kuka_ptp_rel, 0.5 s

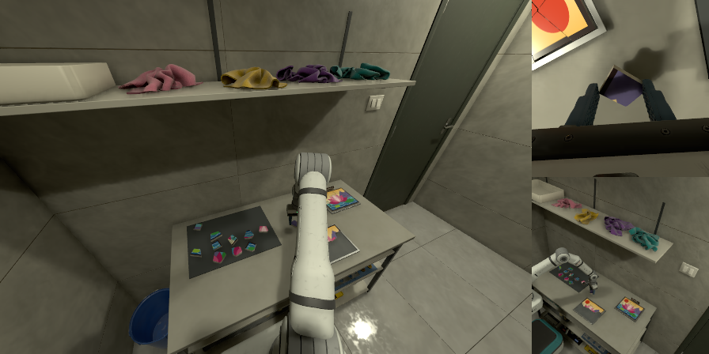R joints 31 53 91 0 36 -10, 567 -305 57, 0 0 -100, 36 93 0, 52. Torso joints 484. Base. Camera 6 116 824, 76 -32 -56, -39 -92 0

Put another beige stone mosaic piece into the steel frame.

PTP_REL {A1 12.54, A2 0.02, A3 -0.87, A4 -0.08, A5 0.63, A6 -41.45}
GRIP(46.1)
